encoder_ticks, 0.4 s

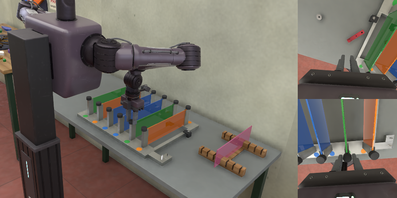R joints 89 35 -115 127 -70 -16 -1, 305 -116 127, 0 0 -100, 1 -100 0, 31. L joints 110 77 -124 116 -75 -3 -37, 384 359 181, 0 0 -100, 26 -97 0, 16. Torso joints 782. Base. Camera -628 -1069 891, 66 61 -44, 69 -72 6
3062,2451,740,3495,1254,1868,2034,31,3304,2924,633,3369,1195,2019,1622,16,782,0,0,2048

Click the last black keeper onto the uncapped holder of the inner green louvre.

3071,2452,749,3504,1244,1879,2044,41,3304,2924,633,3369,1195,2019,1622,16,782,0,0,2048
